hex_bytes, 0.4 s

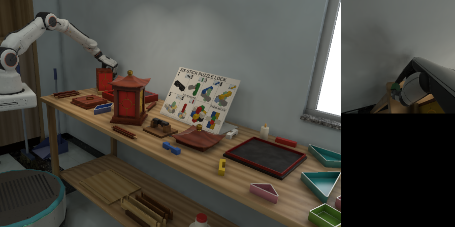R -436 522 2288, 0 99 16, 97 -3 22, 8, tips 21 44 176, 22 85 179, 10 62 95, -14 59 85, -31 57 77. Base. Camera 585, 2 33 94, 100 -5 0

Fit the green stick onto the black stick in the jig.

7D67FD79A7F17987FAFFF8008008008008008007F47FF808800800800800800800800800800
